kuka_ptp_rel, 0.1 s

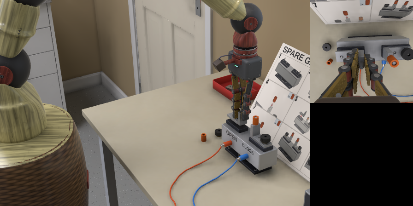R joints -1 23 28 80 0 48 -19, 659 14 142, -1 0 -100, 34 -94 0, 11. Torso joints 245. Base. Camera 308 -1229 871, 7 88 -47, 99 -11 -5

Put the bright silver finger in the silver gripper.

PTP_REL {A1 0.01, A2 0.26, A3 0.14, A4 -0.07, A5 0.00, A6 -0.33, A7 -0.02}
GRIP(6.2)
